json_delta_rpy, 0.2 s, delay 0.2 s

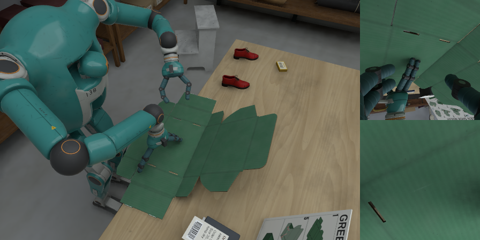R 438 -101 797, 4 -1 -100, 41 91 1, 126, tips 0 -103 125, 12 102 129, -12 103 128. L 431 114 914, 36 -59 -72, 92 34 18, 70, tips 0 44 145, 12 -43 147, -12 -43 147. Base. Camera 721 -620 1674, -23 62 -75, 94 34 -1

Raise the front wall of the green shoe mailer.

{"right": {"position": {"x": 0.2, "y": 0.4, "z": -0.2}, "rotation": {"roll": 0.7, "pitch": 1.1, "yaw": 0.1}, "thumb": {"thumb_x": 0.0, "thumb_y": 0.3, "thumb_z": 0.9}}, "left": {"position": {"x": -21.0, "y": -15.8, "z": -9.3}, "rotation": {"roll": 8.4, "pitch": 1.1, "yaw": -1.3}, "grip": 0.56}}
